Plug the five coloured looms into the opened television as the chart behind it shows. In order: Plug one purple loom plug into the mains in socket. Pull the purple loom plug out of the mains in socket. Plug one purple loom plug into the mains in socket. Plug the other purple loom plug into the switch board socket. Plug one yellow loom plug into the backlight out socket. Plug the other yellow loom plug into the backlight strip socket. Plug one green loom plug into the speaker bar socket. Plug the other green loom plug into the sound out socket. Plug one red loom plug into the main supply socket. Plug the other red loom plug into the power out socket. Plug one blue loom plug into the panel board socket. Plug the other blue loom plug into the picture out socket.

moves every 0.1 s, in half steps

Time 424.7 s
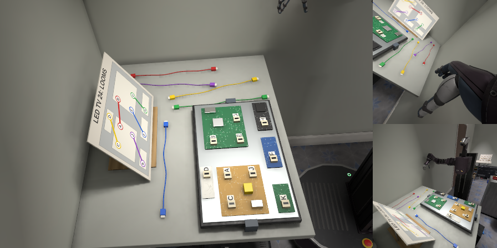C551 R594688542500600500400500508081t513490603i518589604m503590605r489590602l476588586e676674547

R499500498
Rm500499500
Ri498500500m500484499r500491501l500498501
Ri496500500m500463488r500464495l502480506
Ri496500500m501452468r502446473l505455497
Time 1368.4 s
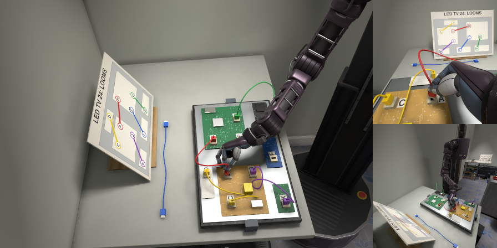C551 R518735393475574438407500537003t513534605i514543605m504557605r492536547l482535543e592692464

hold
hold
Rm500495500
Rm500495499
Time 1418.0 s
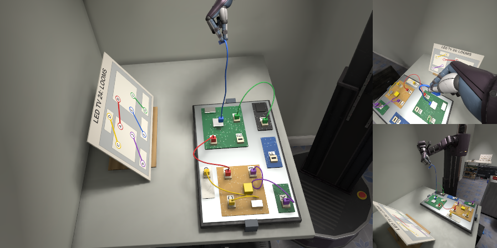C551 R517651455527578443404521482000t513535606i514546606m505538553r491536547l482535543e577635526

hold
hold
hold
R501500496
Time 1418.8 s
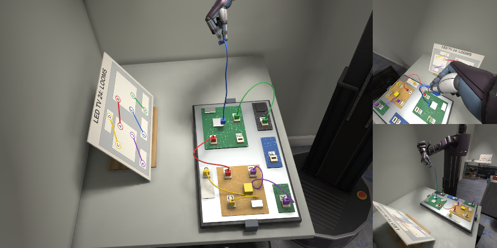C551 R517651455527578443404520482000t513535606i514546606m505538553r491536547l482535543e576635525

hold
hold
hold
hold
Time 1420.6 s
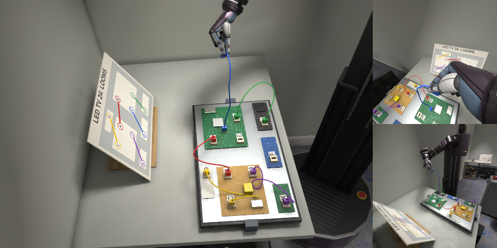C551 R520662451521575437402514485000t513535606i514546606m505538553r491536547l482535543e584646523

R569534466494506507500
R570540461494508507500
R567548451493508508500
R564554446493506508500
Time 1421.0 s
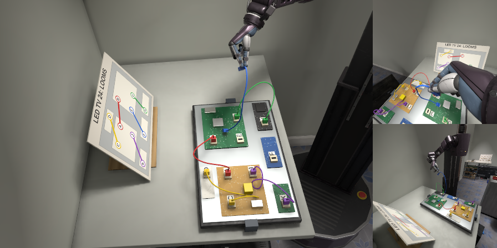C551 R535671442512572432401507490000t513535606i514546606m505538553r491536547l482535543e602659518

R561562443496506507500
R558568440498506508500e571554451
R552574438498506508500e571548446
R547578441498506506500e561536451
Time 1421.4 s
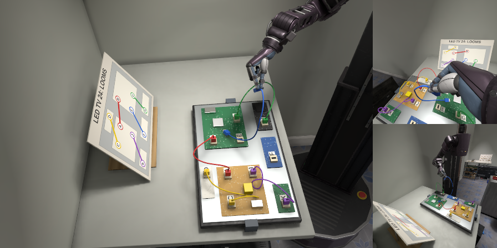C551 R545684431506571430400503494000t513535606i514546606m505538553r491536547l482535543e613667510

R540578443498504506500e540522466
R535580446e519514479
R530580450e501512484
R527580454e494512484
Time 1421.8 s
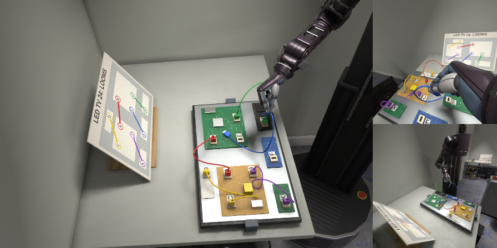C551 R553700420503570429400500496000t513535606i514546606m505538553r491536547l482535543e619671504

R523578457e492514479
R523576459e501518469
R519570464e511520464
R517566470e516520461
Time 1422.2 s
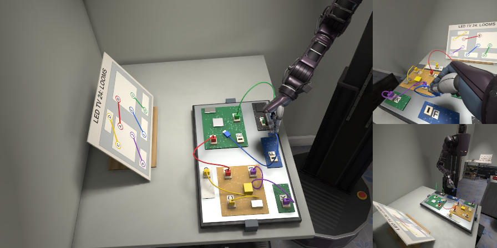C551 R557716412503570429400500496000t513534606i514546606m505538553r491536547l482535543e619675498

R513558477e513516464
R510552480e509512469
R507542485e506510475
R503532489e504508480
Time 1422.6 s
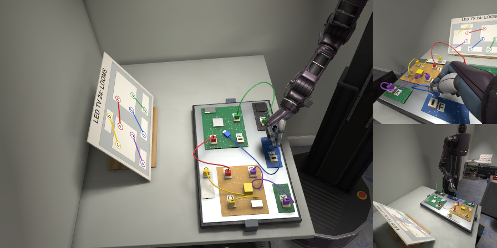C551 R560727408503570429400500496000t513534606i514546606m505538553r491536547l482535543e622678491

R502522492e502506486
R504514495e500504492
Re501502496
hold
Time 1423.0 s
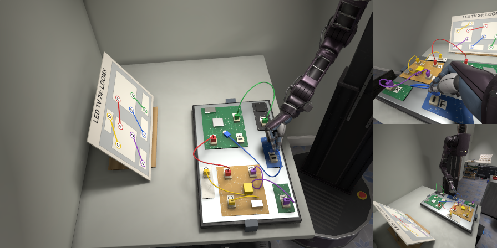C551 R560730407503570429400500496000t513534606i514546606m505538553r491536547l482535543e622679489

hold
hold
hold
R501502498492504498500
R500506500483508493500
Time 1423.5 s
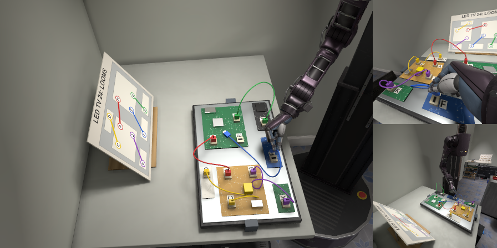C551 R560730407503568427400501498000t513534606i514546606m505538553r491536547l482535543e622679489

R500508500478510489500
R502508501476510489500
R502508501474512488500
R501510502472512487500
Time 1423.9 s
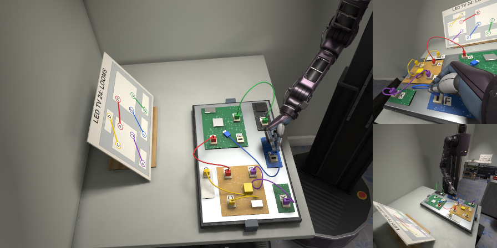C551 R560731408502554416401510505000t513534606i514546606m505538553r491536547l482535543e623679489

R502510501474510488500
R502510501476510489500
R502510501476510489500
R502510501480508492500
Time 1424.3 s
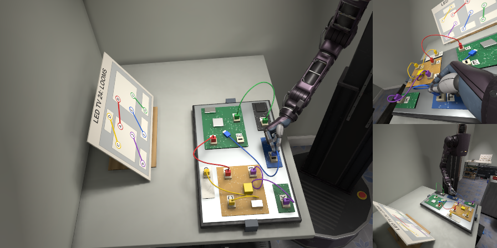C551 R560733408499538407402519509000t513534606i514546606m505538553r491536547l482535543e622679488

R502506499487506494500
hold
R501500498500500500500
hold
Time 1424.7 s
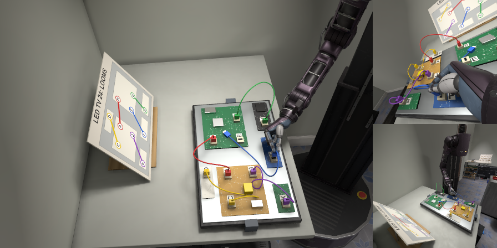C551 R560733408498534406403521510000t513534606i514546606m505538553r491536547l482535543e622679488

hold
hold
R501502496
R502504494
R500506494
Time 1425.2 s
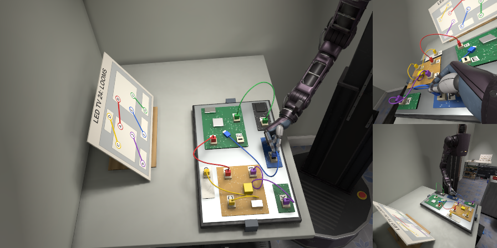C551 R560734408498534406403521510000t513534606i514546606m505538553r491536547l482535543e621679488

R500506494
hold
hold
hold
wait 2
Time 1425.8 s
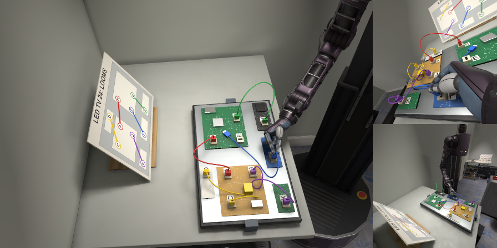C551 R560734407498534406403521510000t513534606i514546606m505538553r491536547l482535543e621680487

hold
hold
Re492498506
hold
Re487498509
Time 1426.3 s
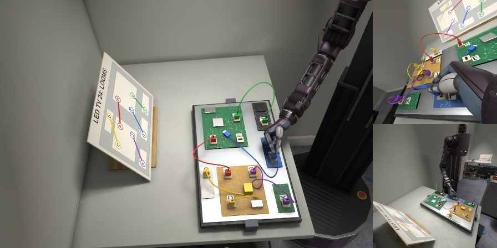C551 R560734407498534406403521510000t513534606i514546606m505538553r491536547l482535543e620679488

hold
Re482498511
Re479498513
Re474496515
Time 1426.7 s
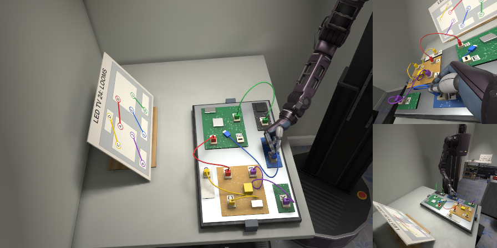C551 R560735407498534406403521510000t513534606i514546606m505538553r491536547l482535543e617679490

Re470496516
Re459494519
Re450492520
R502502499500510500500e481498507
